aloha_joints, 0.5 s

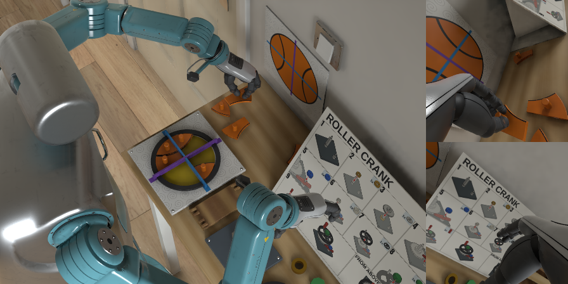R joints 41 28 -9 126 30 -115 26, 476 -263 234, 0 0 -100, 100 0 0, 96, tips 15 -12 123, 21 106 124, 4 106 125. L joints 50 45 -54 100 50 -60 15, 531 195 73, 0 0 -100, -86 51 0, 6, tips 15 -37 124, 21 -56 126, 4 -59 125. Torso joints 331. Camera 130 -782 1576, 16 49 -86, 93 -37 -4
[0.874, 0.780, -0.939, 1.753, 0.875, -1.039, 0.269, 0.06, 0.015, -0.037, 0.124, 0.021, -0.056, 0.126, 0.004, -0.059, 0.125, 0.715, 0.490, -0.161, 2.197, 0.531, -2.009, 0.446, 1.00, 0.015, -0.012, 0.123, 0.021, 0.106, 0.124, 0.004, 0.106, 0.125, 0.331]

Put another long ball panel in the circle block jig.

[0.723, 0.695, -1.013, 2.175, 0.506, -1.315, 0.688, 0.00, 0.016, -0.039, 0.124, 0.021, -0.055, 0.124, 0.004, -0.057, 0.125, 0.715, 0.491, -0.161, 2.197, 0.531, -2.010, 0.446, 1.00, 0.015, -0.012, 0.123, 0.021, 0.106, 0.124, 0.004, 0.106, 0.125, 0.331]
